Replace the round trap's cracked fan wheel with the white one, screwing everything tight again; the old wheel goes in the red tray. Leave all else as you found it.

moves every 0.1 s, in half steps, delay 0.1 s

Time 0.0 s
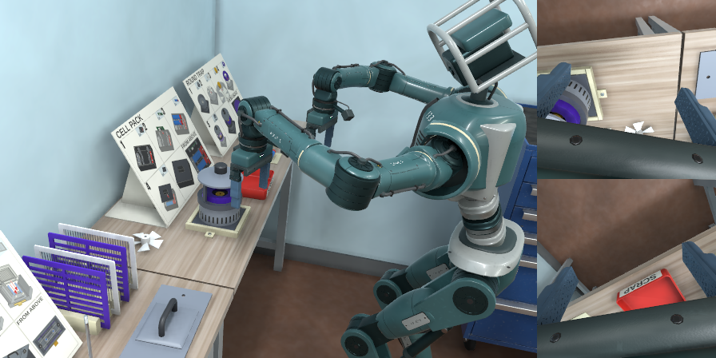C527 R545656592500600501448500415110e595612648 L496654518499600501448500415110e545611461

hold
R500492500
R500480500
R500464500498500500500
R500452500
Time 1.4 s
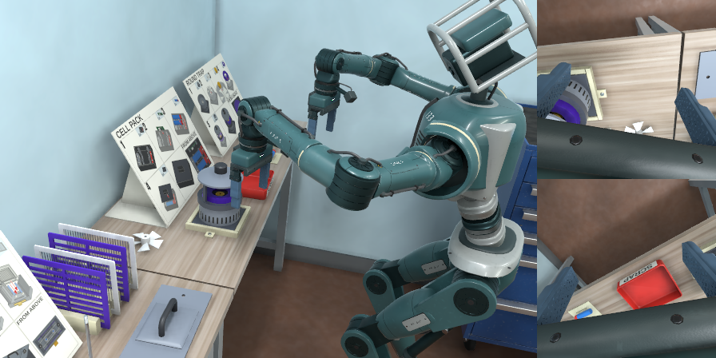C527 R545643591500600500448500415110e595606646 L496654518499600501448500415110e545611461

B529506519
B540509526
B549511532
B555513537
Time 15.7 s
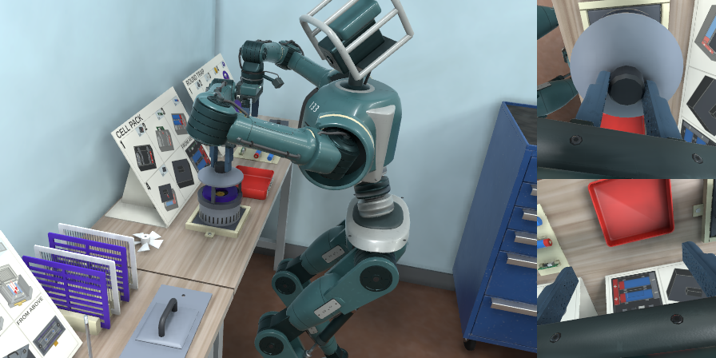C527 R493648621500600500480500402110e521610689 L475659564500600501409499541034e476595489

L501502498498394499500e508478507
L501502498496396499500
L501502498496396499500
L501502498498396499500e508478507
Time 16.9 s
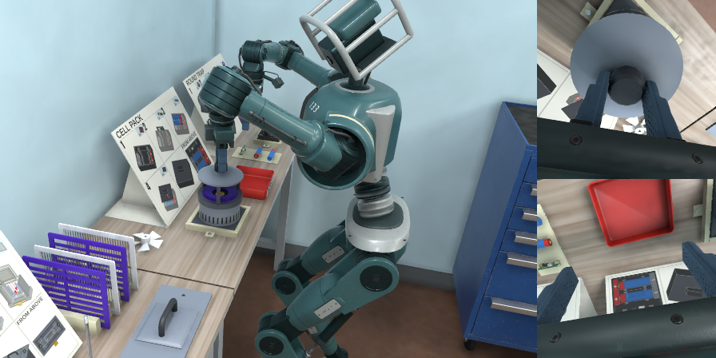C527 R493648621500600500480500402110e521610689 L475659564499600501533501406034e482580493

L501502498496396499500e516470519
L501504498498402499500
L501504498498438499500
hold
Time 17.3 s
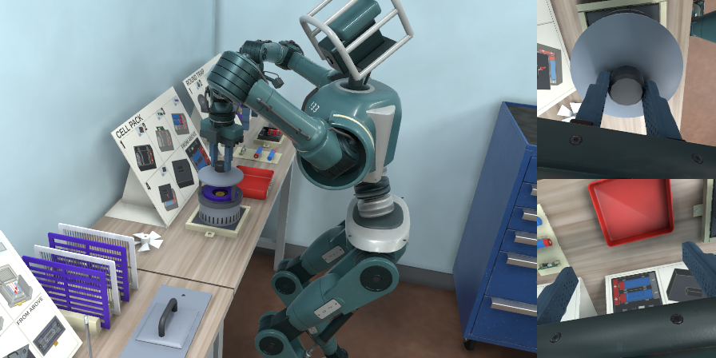C527 R493648621500600500480500402110e521611689 L475658564500600501589501454034e486574495

hold
hold
L500486500
L500466500
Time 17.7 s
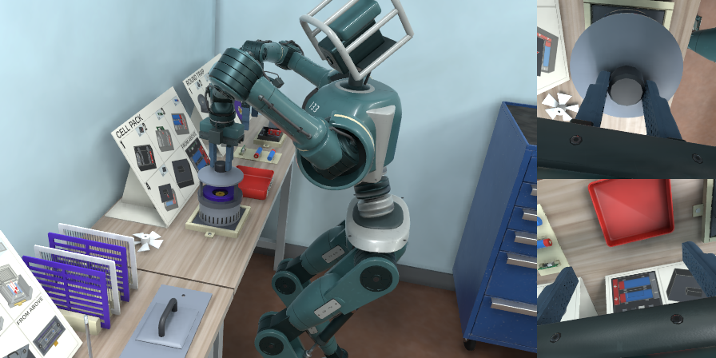C527 R493648621500600500480500402110e521610689 L475658564500600501593501463034e486573496

L500442500
L500434496
L495446479
L489466455e525496456
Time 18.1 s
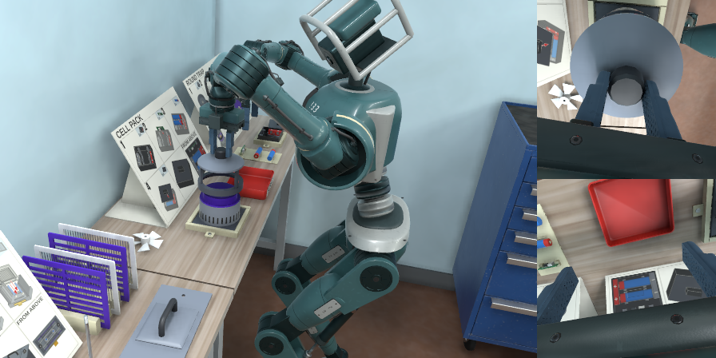C527 R493648621500600500480500402110e521610689 L475647563500600500593500463034e489571493

L485482426
L480490405
L479496398e527548406
L478500400e524562409
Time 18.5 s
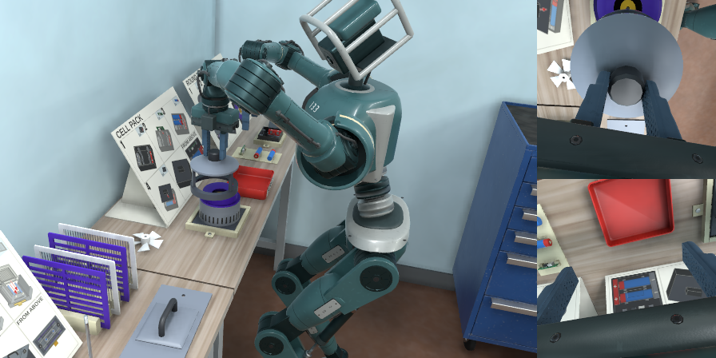C527 R493648621500600500480500402110e521610689 L472643546500600501593500463034e495573479

L481508409e520570420
L483516421e520566435
L486528430e520560448
L485538437e518562453
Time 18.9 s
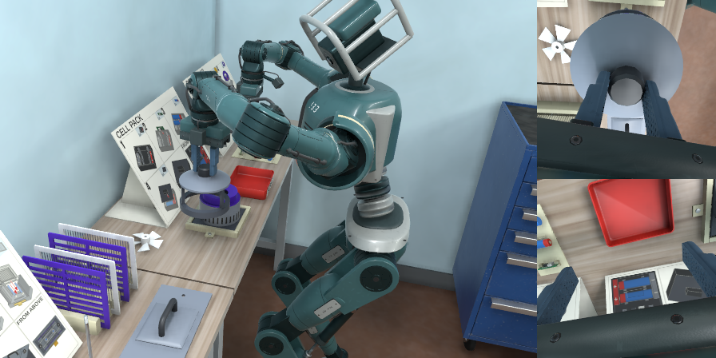C527 R493648621500600500480500402110e521611689 L468645527500600500593500463034e500587461

L488550446e514558463
L491562456e512558468
L493572467e509554476
L495580474
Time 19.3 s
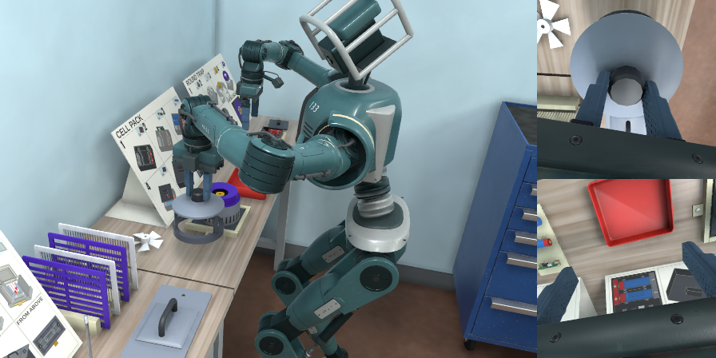C527 R493648621500600500480500402110e521610689 L465657516500600500593500463034e503600453

L497584484
L498576493e496534494
L499556497e495528496
L501534498e499512497
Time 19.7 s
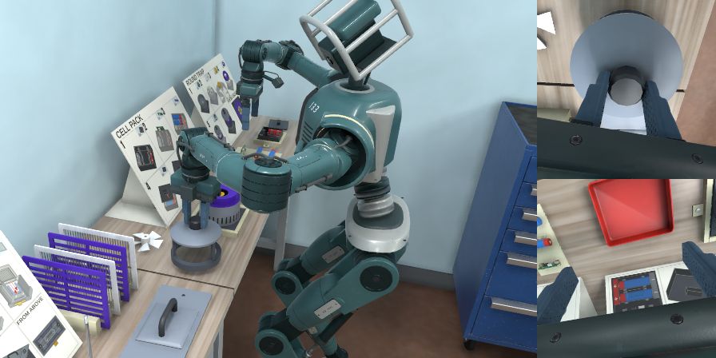C527 R493648621500600500480500402110e521610689 L465675513501600499593499463034e504609450

L502514501
L499504502500500500527
L500504500500500500500
hold
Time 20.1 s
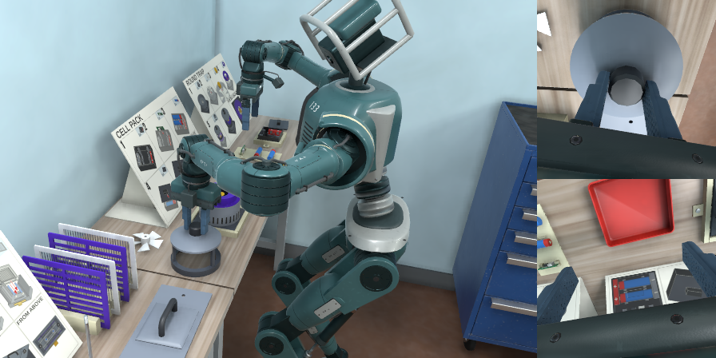C527 R493648621500600500480500402110e521610689 L465677513500600500593500463040e503611450

hold
hold
hold
hold
hold
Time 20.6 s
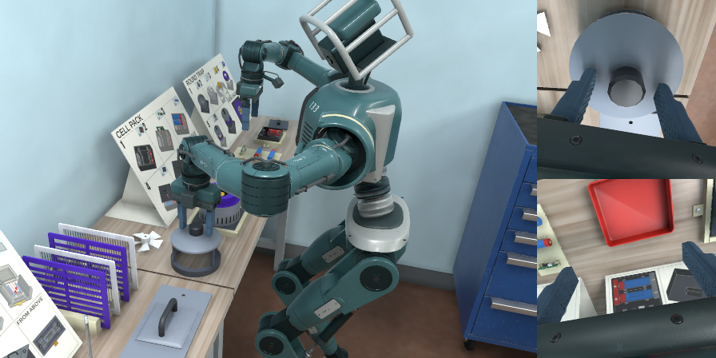C527 R493648621500600500480500402110e521610689 L465678513500600500593500463061e503611450

L499478502500514500500
L499458502500532500500
L501450509500546500500
L505458521501554498500
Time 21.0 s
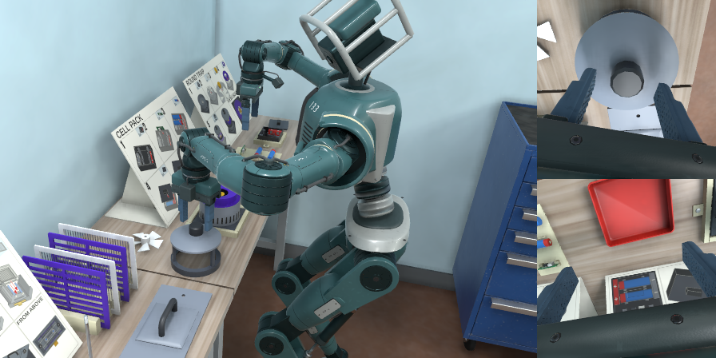C527 R493648621500600500480500402110e521610689 L465672513499600500586500449061e504610450

L511472551501560498500
L516484581500562500540e444460552
L521492602500562500540e431454568
L524496607500560500540e429460580
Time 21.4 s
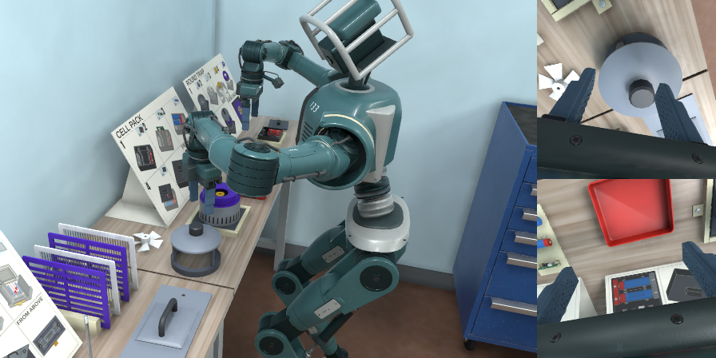C527 R493648621500600500480500402110e521610689 L467666526500600500555500417068e497605456

L524502607501558498538e431470585
L523504609503560499500e437476594
L524510607503560499500e442484598
L521516598503558499500e450494592
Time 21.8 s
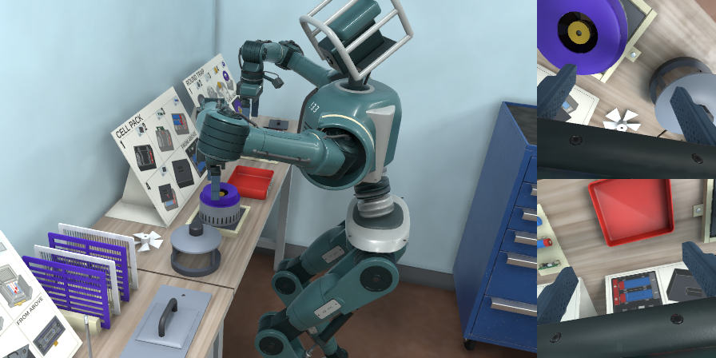C527 R493648621500600500480500402110e521611689 L472667550500600499514499401104e482597475

L515524572503550499500
L509526544502538501500
L503518520502520501500
L500506506
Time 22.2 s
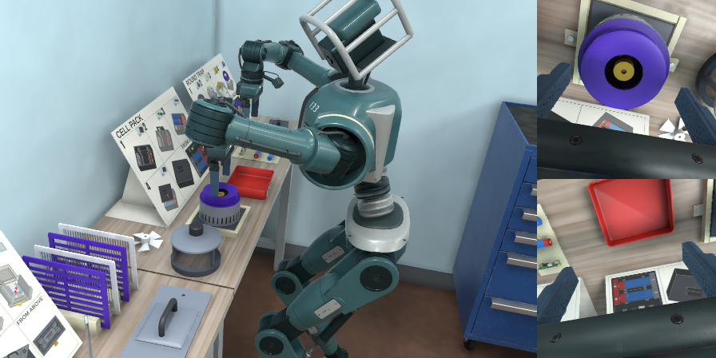C527 R493648621500600500480500402110e521610689 L475671563500600500480500402110e474597491

L500500500500500500500
hold
L500504500
L501518498
L499532497
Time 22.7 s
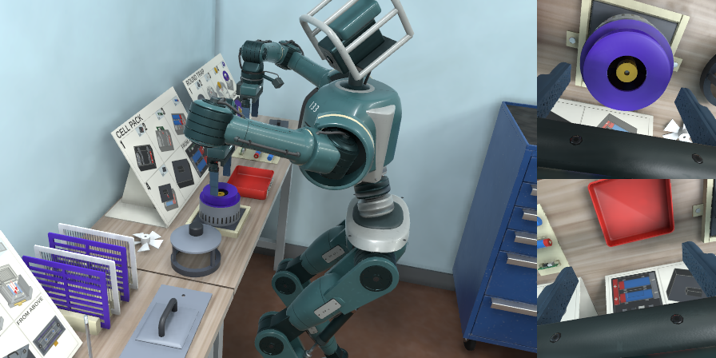C527 R493648621500600500480500402110e521610689 L475672564500600500479500402110e474598491

L498536499
L499532502
L500520500
hold
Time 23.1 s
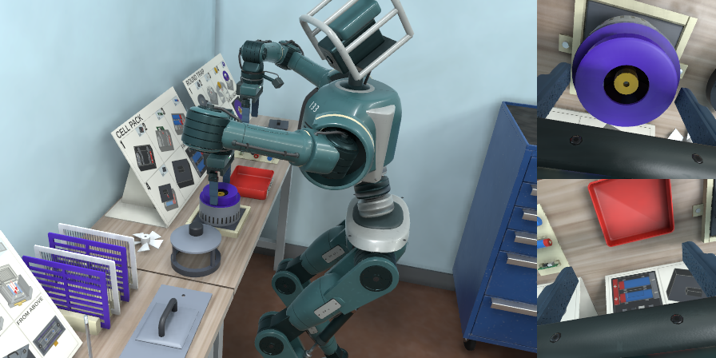C527 R493648621500600500480500402110e521610689 L475679563500600499479499402110e472602492

hold
L502500501500500500460
L500500500500500500460
L500500500500500500460
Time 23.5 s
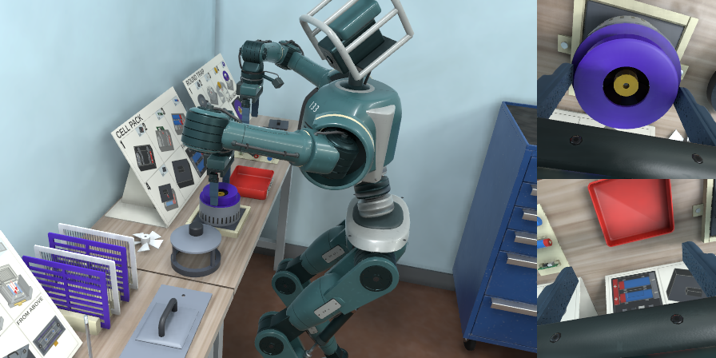C527 R493648621500600500480500402110e521610689 L475680563500600500479500402101e472602492

L500500500500500500460
L500500500500500500490
L500500500500500500490
L500500500500500500490
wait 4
R500500500500510500460 L500482500
R500500496500520500460 L500464500
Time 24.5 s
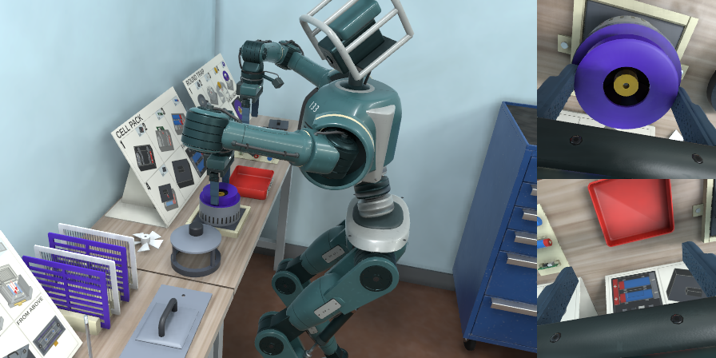C527 R493648621500600500479500402110e521610689 L475680563500600499479499402096e472602492

R493500478500530500460 L495452496
R487500456500536500462 L488450487e516474480
R476500427500538500500 L472456468
R470500405500538500500 L454466451
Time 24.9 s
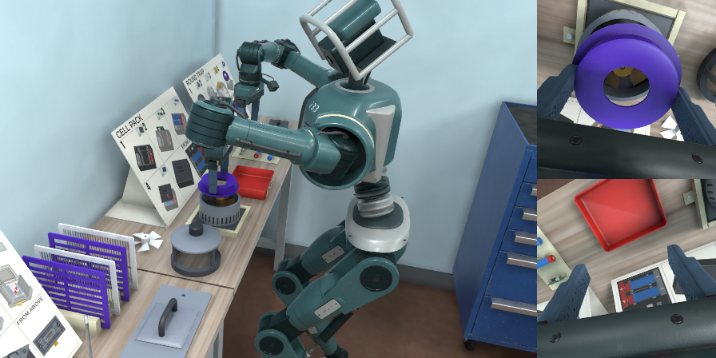C527 R491648615500600500457500410078e517609686 L473669562500600500479500402096e474598490

R466502391500538500500 L439476436
R466504391500538500500e439476406 L430484426
R468510394497538501500e450478406 L427490421
R468518398499538502500 L425494420
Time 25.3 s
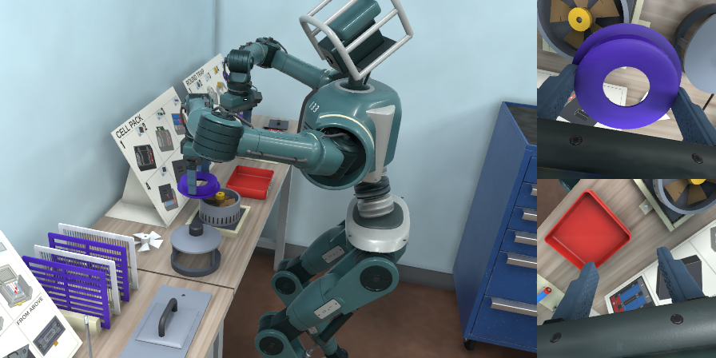C527 R484649592501600501433501426062e503604667 L460664547500600500479500402096e480599478

R471526408500538500500 L425496422
R474534417498538499500 L424498424e517512472
R477542431497538501500 L419500431e510506485
R481550444499540502500 L412500439e498508499
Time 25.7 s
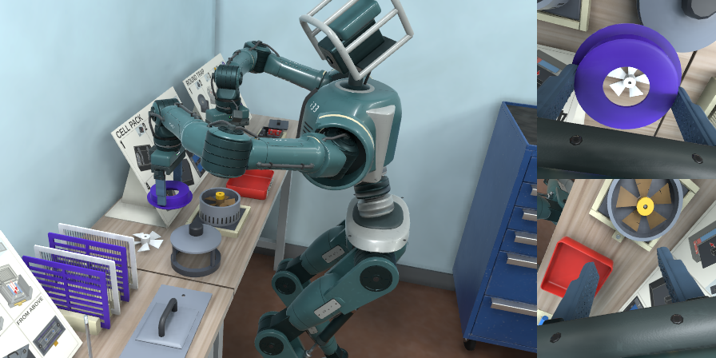C527 R478655573501600501415501448062e494603648 L444664530500600500479500402096e485603469

R486558458499540502500 L408502455e485508516
R490562470500536500500 L404502470e472508534
R494560483498530499500 L409506485e465506547
R497550490497524501500 L417514492e466510549
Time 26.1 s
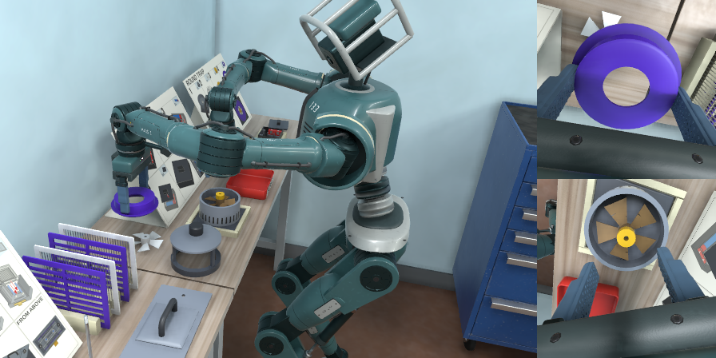C527 R476667564501600501404501473062e491608638 L424664521501600500480500402096e482604472

R500530496499514502500 L425526495e466518551
L433536496e469526548
L443548498e472528547
L453560499e476536542
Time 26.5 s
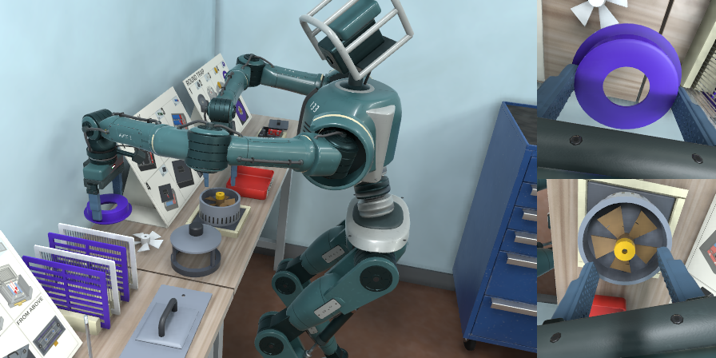C527 R475673563500600500402500482062e491611637 L409670519501600499479500402096e475608483

L463576501e482542536
L472586500502500501500e484548532
L485588501e486546527
L492580503
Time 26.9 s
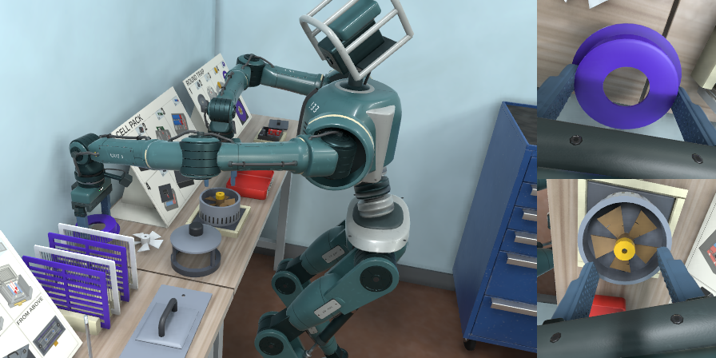C527 R475673563500600500402500482062e491611637 L401686518501600500479500402096e470617491

L497560503
L499536502
L500514500
hold
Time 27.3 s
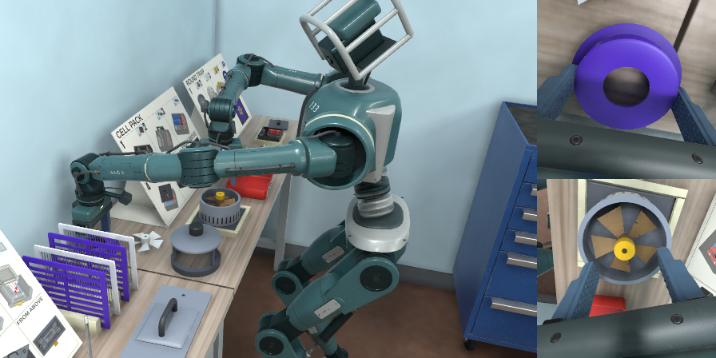C527 R476673563500600500402500481062e491611637 L400697519500600500479499402096e469624494

hold
R501522498500502500470
R503540499
R503546499
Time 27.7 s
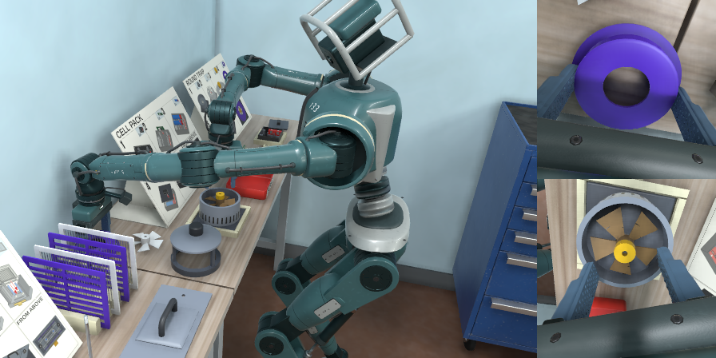C527 R476676563500600500402500482062e491612637 L401697519500600499479499402096e469624494

R501538498
R500524500
hold
hold
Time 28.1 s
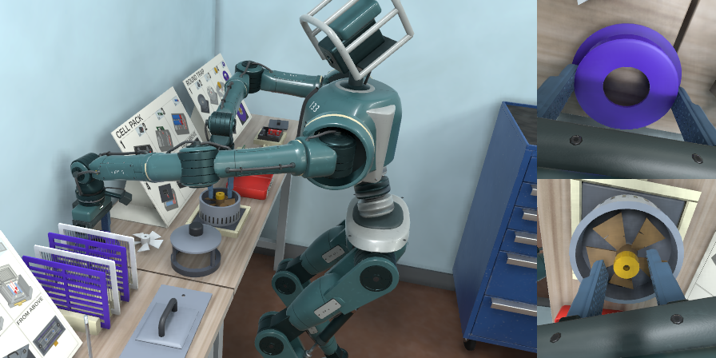C527 R476682563500600500402500482037e490616637 L401697519500600499479499402096e469624494

R498500499500500500467 L500506500502500501514
hold
hold
L500500500500500500500
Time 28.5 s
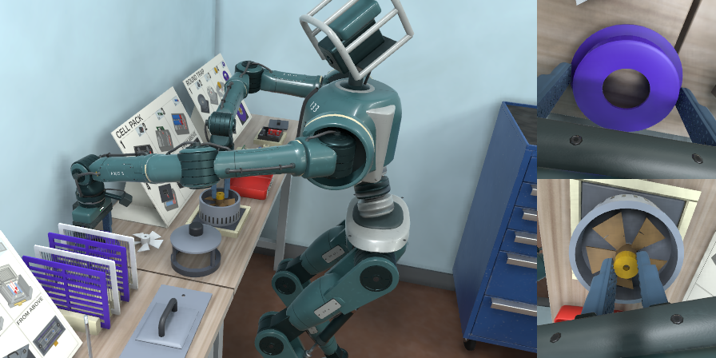C527 R476682563500600500402500482022e490616637 L401698519500600500479500402110e469624494

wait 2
R501500498500480500500 L500480500
R500500500500456500500 L500458500
R501500498498426499500 L500448500
R501500498500402500500e500502500 L500454500
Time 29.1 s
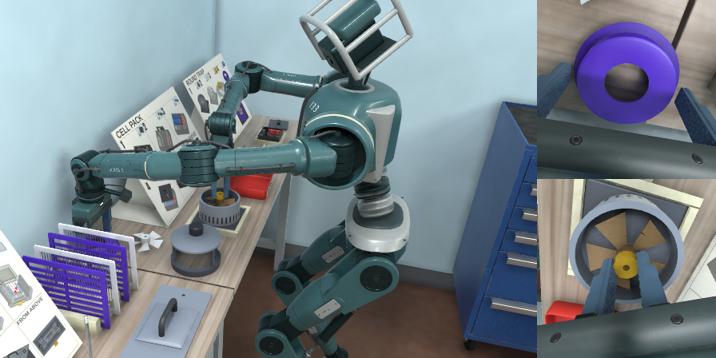C527 R476682563500600500405500468022e490617637 L401693519500600500479500402110e469622493

R501500498500394500500 L500472500
R501500498498392499500
R500500500498392499500e500502504
R500500500498392499500
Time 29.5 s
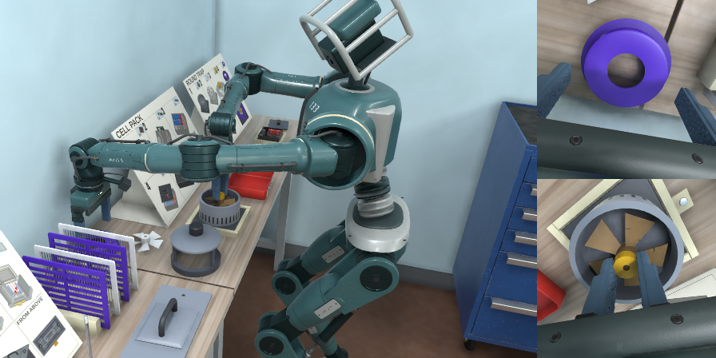C527 R476682563500600500453500412022e490618637 L401687519500600500479500402110e469619492

R500500500497392501500
R500500500497392501500
R500500500498392499500e500500500
R500500500500392500500
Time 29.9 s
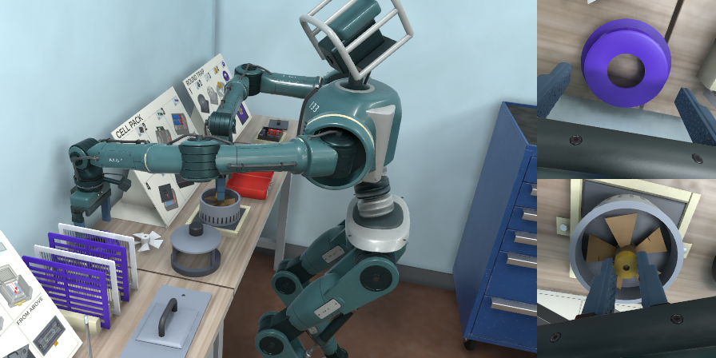C527 R476682563500600500531500405022e490619637 L401687519500600500479500402110e469619492

R500500500499390502500
R500500500498392499500
R500500500498392499500e500500500
R500500500498392499500
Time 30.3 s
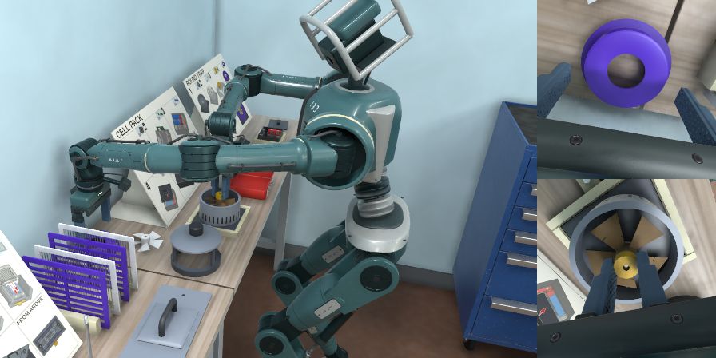C527 R476682563500600501590500457022e490620637 L401687519500600500479500402110e469619492

R500500500498392499500
R500500500498392499500
R500500500497392501500e500500504
R498500499497392501500
